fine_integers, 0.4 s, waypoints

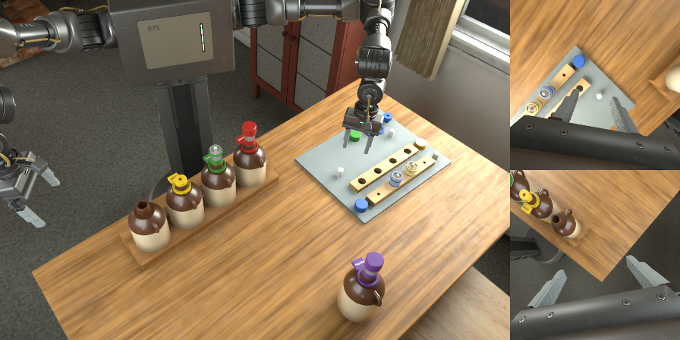R 601 -394 389, 6 25 -97, 97 -26 0, 110. L 491 478 225, 12 -9 -99, -61 -79 0, 57. Base. Camera 1334 -84 1234, -63 17 -76, 26 96 0
60148,-39407,38923,-23523,-18088,-3048,11000,49103,47807,22468,29213,-9888,2223,5682,0,0,0

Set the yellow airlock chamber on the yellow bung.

60141,-39418,38925,-23528,-18097,-3064,11000,49674,62114,17300,29852,-7743,2801,5682,-15,0,2
